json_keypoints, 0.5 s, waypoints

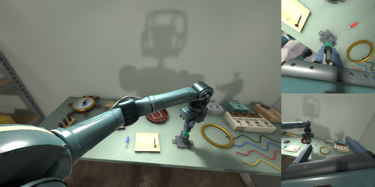R 323 -340 378, 87 48 -7, 47 -80 37, 110. L 532 3 133, 0 0 -100, 78 -62 0, 25. Base. Head 28 34. Camera 107 42 566, 73 39 -55, 47 -88 0
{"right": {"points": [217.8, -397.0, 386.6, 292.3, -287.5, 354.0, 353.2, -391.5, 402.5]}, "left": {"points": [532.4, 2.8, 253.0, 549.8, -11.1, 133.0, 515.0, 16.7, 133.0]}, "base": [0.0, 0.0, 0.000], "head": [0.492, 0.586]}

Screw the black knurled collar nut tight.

{"right": {"points": [217.9, -397.2, 386.7, 292.3, -287.6, 354.0, 353.3, -391.7, 402.4]}, "left": {"points": [532.3, 3.0, 251.9, 530.9, -7.0, 131.9, 533.9, 12.8, 131.9]}, "base": [-0.1, 0.0, 0.000], "head": [0.481, 0.586]}
